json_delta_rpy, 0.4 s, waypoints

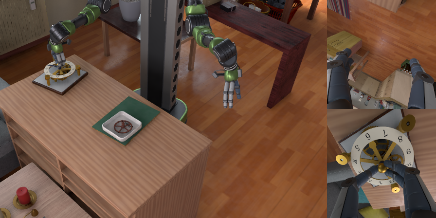R 536 -285 900, 0 -1 -100, 38 93 -1, 13, tips 0 -16 145, 12 14 147, -12 13 146. L 532 685 1057, 33 34 -88, -94 6 -33, 126, tips 0 75 145, 12 -74 147, -12 -74 147. Base. Camera 1761 930 2073, -67 -32 -67, -46 89 4

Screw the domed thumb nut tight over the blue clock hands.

{"right": {"position": {"x": 0.1, "y": 0.4, "z": 1.1}, "rotation": {"roll": 0.4, "pitch": 0.2, "yaw": 44.9}, "grip": 0.21, "thumb": {"thumb_x": 0.0, "thumb_y": -7.8, "thumb_z": 0.0}, "index": {"index_x": 0.0, "index_y": 7.5, "index_z": 0.0}, "middle": {"middle_x": 0.0, "middle_y": 8.3, "middle_z": 0.0}}, "left": {"position": {"x": -1.1, "y": 0.4, "z": 0.3}, "rotation": {"roll": -0.1, "pitch": 0.0, "yaw": 0.0}}}
